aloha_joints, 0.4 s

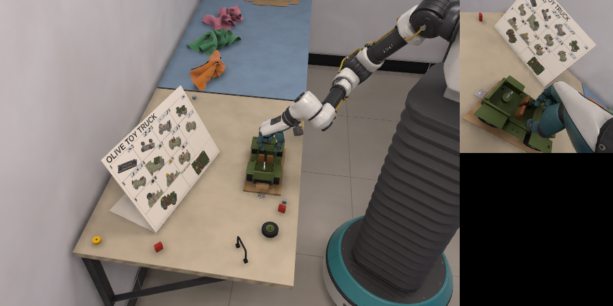R joints -14 36 106 -1 -77 73, 350 -479 887, 0 -1 -100, 51 -86 1, 18, tips 15 24 125, 15 70 125, 7 44 75, -10 41 67, -22 39 59. Torso joints 448. Base. Camera 1227 88 1877, -54 -46 -70, -64 77 -1
[-0.239, 0.625, 1.856, -0.023, -1.352, 1.277, 0.19, 0.015, 0.024, 0.125, 0.015, 0.070, 0.125, 0.007, 0.044, 0.075, -0.010, 0.041, 0.067, -0.022, 0.039, 0.059, 0.448, 0.000, 0.000, 0.000]

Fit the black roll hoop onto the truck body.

[-0.255, 0.714, 1.949, 0.059, -1.434, 1.315, 0.19, 0.015, 0.023, 0.125, 0.015, 0.071, 0.125, 0.007, 0.044, 0.075, -0.010, 0.041, 0.066, -0.021, 0.039, 0.059, 0.448, 0.000, 0.000, 0.000]
